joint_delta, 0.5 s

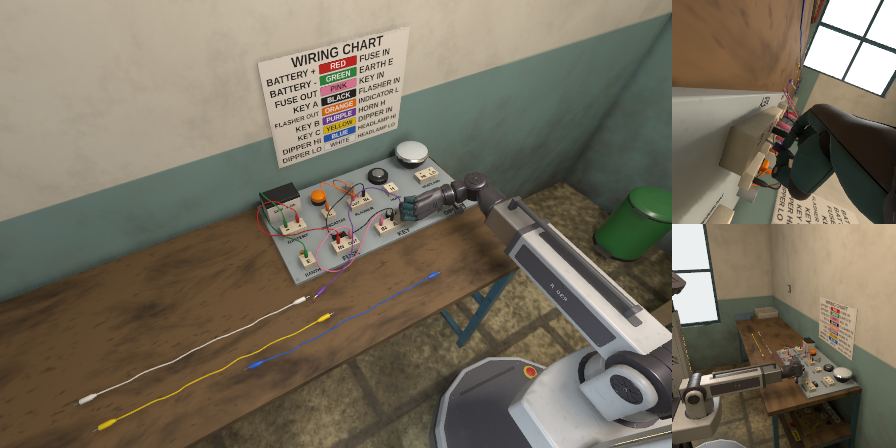R joints -1 91 76 72 -73 -159, 691 208 67, 77 53 -37, -57 82 1, 0, tips 18 37 105, 19 56 103, 7 34 77, -8 30 69, -17 31 62. Torso joints 439. Base. Camera 90 646 841, 61 -23 -76, -38 -92 -3

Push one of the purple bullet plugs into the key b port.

R506493491520502470500t501503499i501497498m500500499r499499499l501500500 B500500500
